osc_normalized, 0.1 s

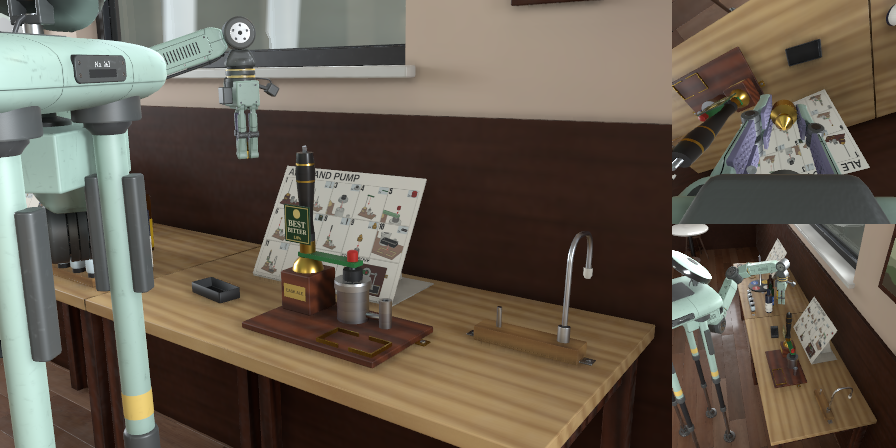R 659 -148 346, 0 -1 -100, 78 62 -1, 30. Base. Camera -782 -620 522, 96 18 -23, 18 -98 -2

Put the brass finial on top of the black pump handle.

[-0.082, -0.073, 0.071, -0.003, -0.001, 0.155, 0.66, 0.000, 0.000, 0.000]
